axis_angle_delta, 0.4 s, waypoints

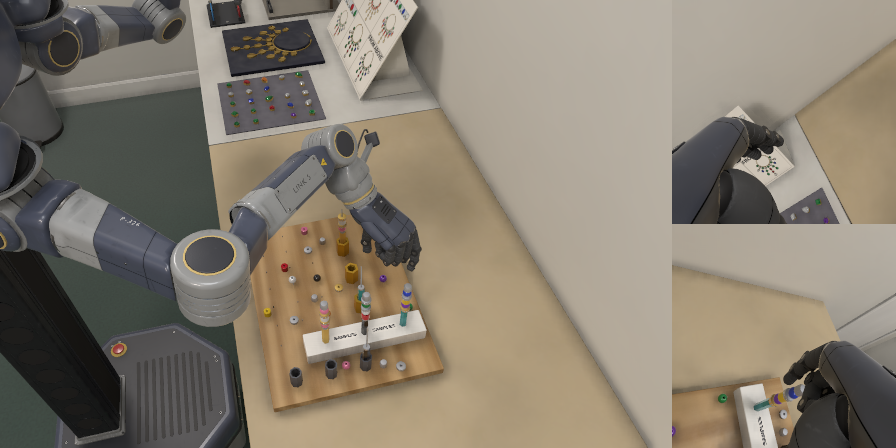R 616 -225 192, -3 -3 -100, 74 -67 0, 47, tips 15 4 124, 15 89 126, 6 44 74, -10 41 66, -21 39 59. L 505 338 417, 0 0 -100, -100 0 0, 96, tips 15 12 123, 21 -106 124, 4 -106 125, -13 -107 122, -28 -104 102. Base. Camera 390 -814 974, 15 65 -74, 97 -23 -1

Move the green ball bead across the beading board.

right position: 2.2 -0.4 -2.0; rotation: -0.42 0.32 0.85 9.6; gripper: 2.2; thumb: 0.0 1.8 0.0; index: 0.0 -2.0 0.0; middle: 0.0 0.0 -0.1; ring: 0.0 0.0 0.0; little: -0.1 0.0 0.0
left position: 0.0 0.0 0.0
base: 0.0 0.0 0.0
